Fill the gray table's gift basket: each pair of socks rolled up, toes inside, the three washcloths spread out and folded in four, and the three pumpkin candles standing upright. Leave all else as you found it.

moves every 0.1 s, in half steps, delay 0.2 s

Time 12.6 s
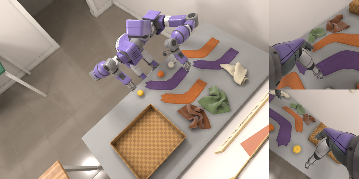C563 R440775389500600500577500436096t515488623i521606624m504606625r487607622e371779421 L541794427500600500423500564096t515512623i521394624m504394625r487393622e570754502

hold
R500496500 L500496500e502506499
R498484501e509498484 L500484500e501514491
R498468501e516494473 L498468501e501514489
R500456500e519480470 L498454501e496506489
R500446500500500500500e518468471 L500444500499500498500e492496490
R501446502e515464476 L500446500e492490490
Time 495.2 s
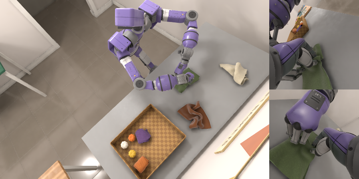C563 R553819406505600497570498571003t516536624i520554625m504553626r487548622e462772384 L539819420510598485570504571005t512467624i521446626m504448627r488451622e569757512

R503452497497500497500 L503450497499500498500m501510495e503468503
R504448494494500496500 L504448494499500496500t505482494i500512495e503470501
R507446496494500496500 L506446494498500494500i500513495e503472501
R509442495494500494500 L507442496498498494500e502468499
R508444493494500494500 L507442496498498494500e501466497
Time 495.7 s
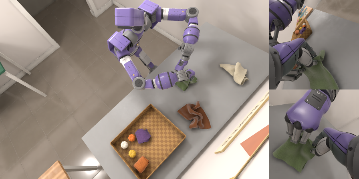C563 R554807405507600495570499571003t516536624i520554625m504553626r487548622e463766382 L540807419511598484571503571005t512467624i521446626m504448627r488451622e570751513

R508442493492500494500e504466494 L506442494498500494500e500468500
R508442493492500494500 L506444494498500494500e499472496
R506448494494500494500 L506448494498500494500e498470501
R504460494494500496500 L505458496498500494500
R504466494 L505466496
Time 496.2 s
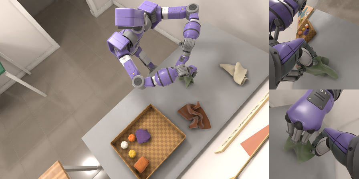C563 R556791403512599489570500571003t516536624i520554625m504553626r487548622e464758381 L542792417516597482570501571005t512467624i522447626m505448627r488451622e570743513

R504482499497500499500 L501482497499500498500
L501488497
hold
hold
hold
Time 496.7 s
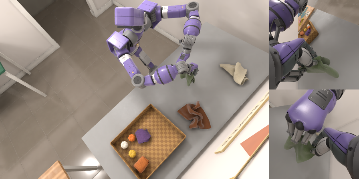C563 R557784403515598486570500571003t516536624i520554625m504553626r487548622e464754381 L543785416519596481570500571005t512467624i522447626m505448627r488451622e570739512

hold
hold
R499500498
hold
hold
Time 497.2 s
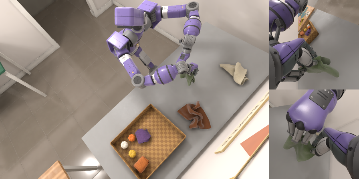C563 R557784402515598486570500571003t516536624i520554625m504553626r487548622e464754381 L543785416519596481570500571005t512467624i522447626m505448627r488451622e570739512

hold
hold
hold
hold
hold
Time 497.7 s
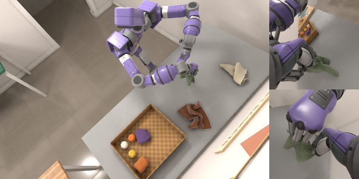C563 R557784402515598486570500571003t516536624i520554625m504553626r487548622e464754381 L543785416519596481570500571005t512467624i522447626m505448627r488451622e570739512

hold
hold
hold
hold
hold
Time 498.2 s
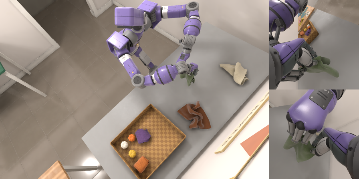C563 R557784402515598486570500571003t516536624i520554625m504553626r487548622e464754381 L543785416519596481570500571005t512467624i522447626m505448627r488451622e570739512

hold
hold
B500498500
B500494499
B501489499
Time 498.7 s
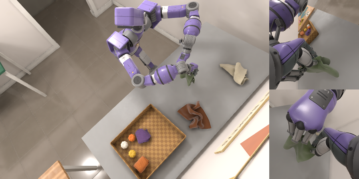C563 R557784402515598486570500571003t516536624i520554625m504553626r487548622e464754381 L543785416519596481570500571005t512467624i522447626m505448627r488451622e570739512

B502484498
B502480498
B502475497
B502471497
B503467496
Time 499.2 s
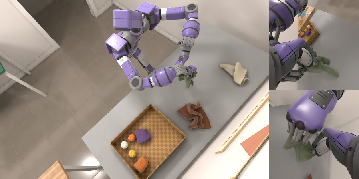C563 R553784397515598486570500571003t516536624i520554625m504553626r487548622e460754376 L539785411519596481571500571005t512467624i522447626m505448627r488451622e566739506

B503465496
B503463496
B503462496
B503461495
B503461495
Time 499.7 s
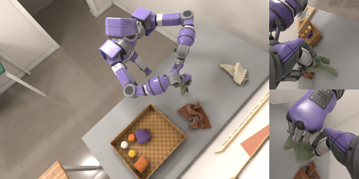C563 R542784382514598485571500570003t516536624i520554625m504553626r487548622e449754362 L528785396519596481572500570005t512467624i522447626m505448627r488451622e557739491

Lt504481494 B503462496
B503464496
B503466496
B503470496
B502473497
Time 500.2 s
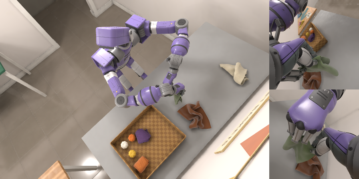C563 R528784364514598485572500569003t516536624i520554625m504553626r487548622e435754345 L515785378519596481573500569005t512467624i522447626m505448627r488451622e545739473

B502477498
B501481498
B501486498
B501491499
hold
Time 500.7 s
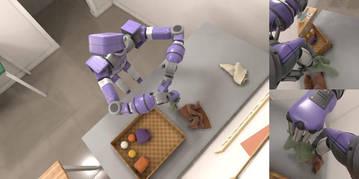C563 R519784352514598485573500568003t516536624i520554625m504553626r487548622e426754335 L505785366518596481573500568005t512467624i522447626m505448627r488451622e537739461

hold
hold
hold
hold
hold
